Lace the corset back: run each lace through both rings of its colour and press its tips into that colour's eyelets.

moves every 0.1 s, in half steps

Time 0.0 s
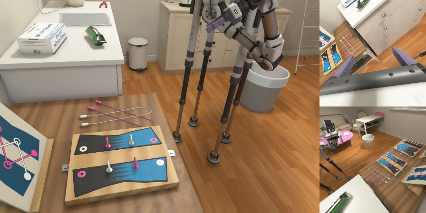C536 R553561474424565508522514597110e640598497

hold
B503502500
B509506499
B518511497
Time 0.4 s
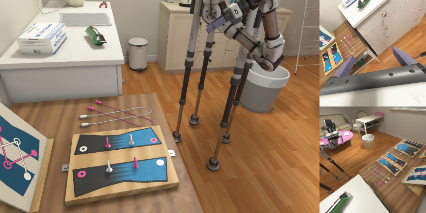C536 R552561472424565508522514597110e640598495

B528516495
B537522494
B544526493
B550530492
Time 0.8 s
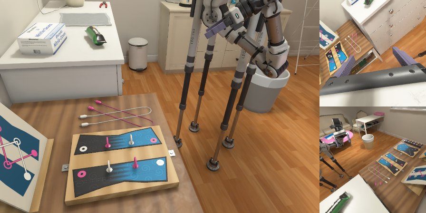C536 R548561454424565509524514596110e636598477

B554532492
B557534491
B558535491
B558535491
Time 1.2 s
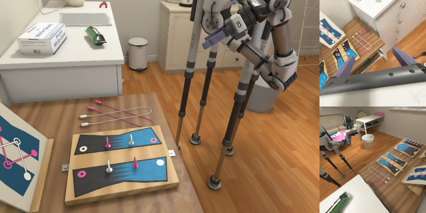C536 R542561427425565511526514596110e630598449

B557534491
B554531492
B548528492
B541525493
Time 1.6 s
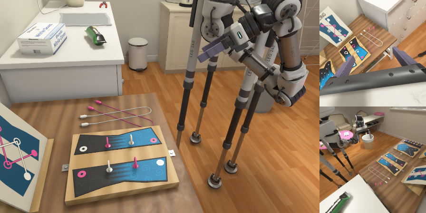C536 R535562403425565513529513595110e624598422

B534521494
B527516496
B518510498
B508505499
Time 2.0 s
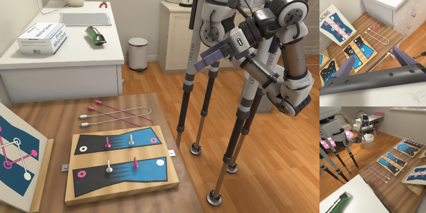C536 R532562392425565514530513595110e621598407

hold
hold
hold
hold
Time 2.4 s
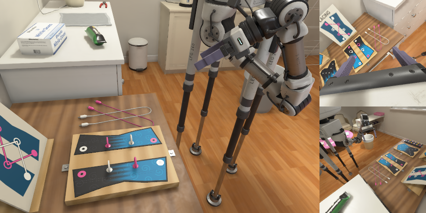C536 R532561392425565514530514595110e621598407

hold
hold
R496500498498496494460
R490500497493490488460
R483500498489482478460
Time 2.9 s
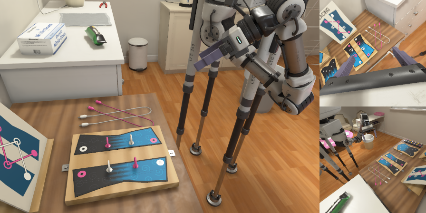C536 R531561392428568510527514595110e622594406

R476504495484474472500
R465512494479468466500
R457520493477464463460
R444528492476462465460
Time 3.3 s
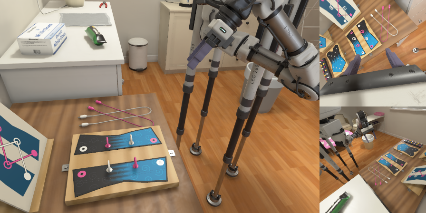C536 R524564390447584485510523597066e623573398

R434534495477464473460
R420540498484470482500
R411546502490476493500
R407550503496482501500
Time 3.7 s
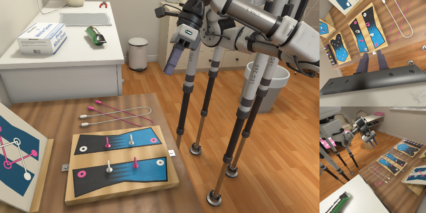C536 R508572390467587465492535593026e609549384

R404552505503486508500e402490447
R402554507508490511500
R402556509510494513500
R403558508513494510500
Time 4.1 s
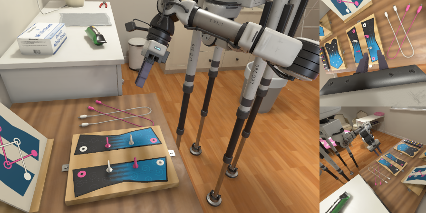C536 R487584391464587465483531593026e588549374

R403560508516494511500
R406562509519492505500
R407562510523492500500
R411564512527490489500
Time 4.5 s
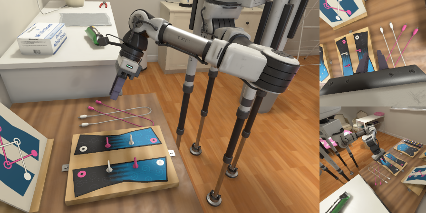C536 R467596392463589474476518595026e569556370

R418564512530488480500
R428562512530486470500
R437558510528486464500
R453548511523488465500
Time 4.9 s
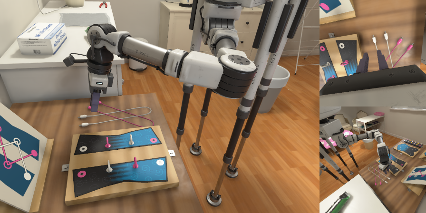C536 R452610395485598491469504595026e545560370

R466536508517490472500
R481524505510494483500
R488514501504496492500
R496508501
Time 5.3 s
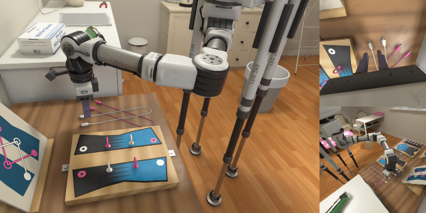C536 R447616396500600500464500593026e533561373

hold
R500500500
hold
hold
R500508497e498514501
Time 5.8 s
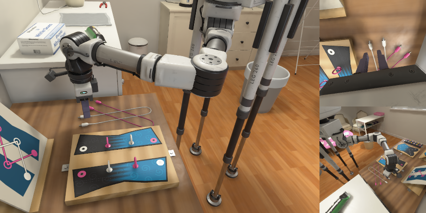C536 R446616396500600499464500593026e533561373

R502518496e503520500
R502528496e503518500
R504534495e503516500
R502534496e503516500
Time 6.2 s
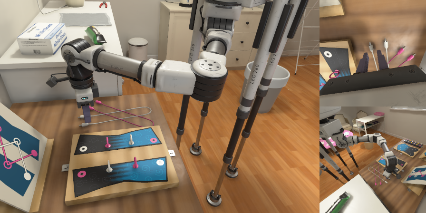C536 R447621395500600499464501593026e534565373

R500528497e503512500
R500520497
R502512499
R500506500
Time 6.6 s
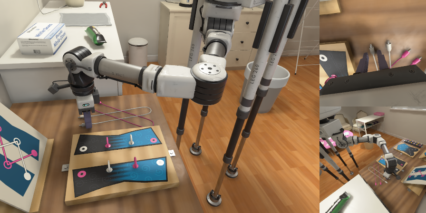C536 R447626395500600499464500593026e534567373

hold
hold
hold
R500500500502498499474
hold
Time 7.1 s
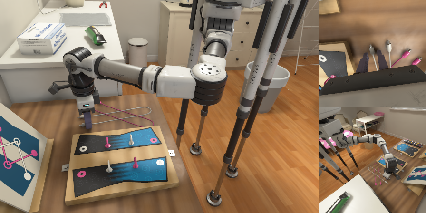C536 R447626395500600500463500593026e534567373

R500500500500500500500
hold
hold
hold
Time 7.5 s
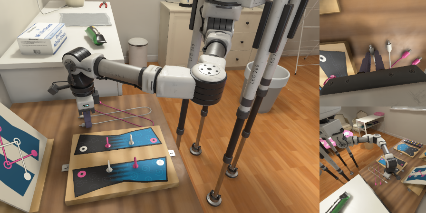C536 R447626395500600500463500593013e534567373

hold
hold
hold
hold
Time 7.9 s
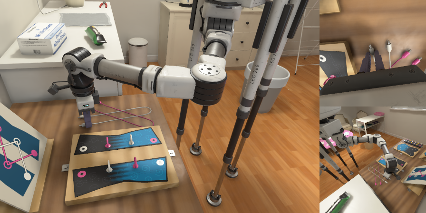C536 R447626395500600500463500593013e534567373

hold
hold
hold
hold
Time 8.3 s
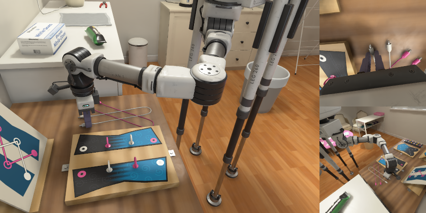C536 R447626395500600500463500593013e534567373

hold
hold
hold
hold
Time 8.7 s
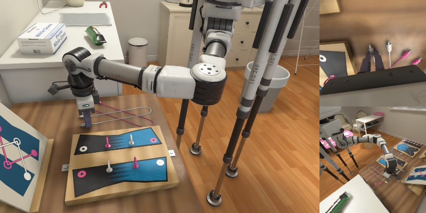C536 R447626395500600500463500593012e534567373

hold
hold
hold
hold
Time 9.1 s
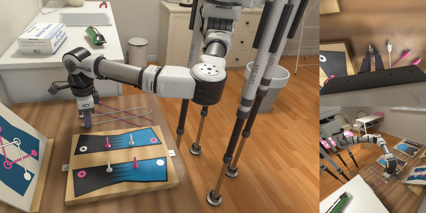C536 R447626395500600500463500593012e534567373

hold
hold
R502496499500500503500
R503486498496502505500
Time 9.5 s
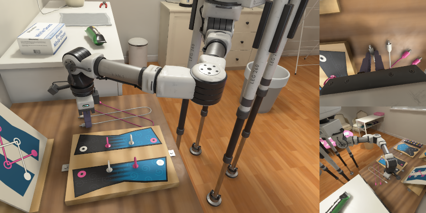C536 R447626395500600500463500593012e534567373

R510474493491502514500
R519458485482504529500
R535440473470506543500
R557422459456508561500
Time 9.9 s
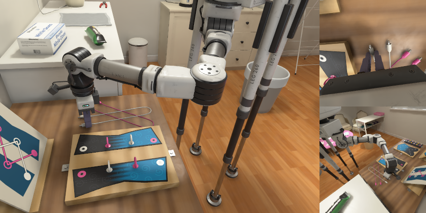C536 R445625393493600495461502592011e536567372

R603416457454514555500
R574474469474506525500
R579484462478506511500
R593484460484504499500
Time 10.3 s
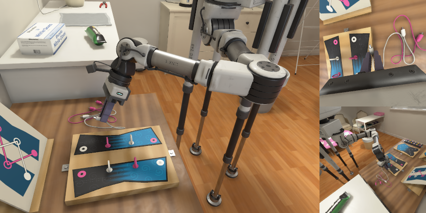C536 R464612384463588471466517592010e571562370

R600486459495504486500
R598496463506504475500
R591504468519504468500
R583508474529504463500
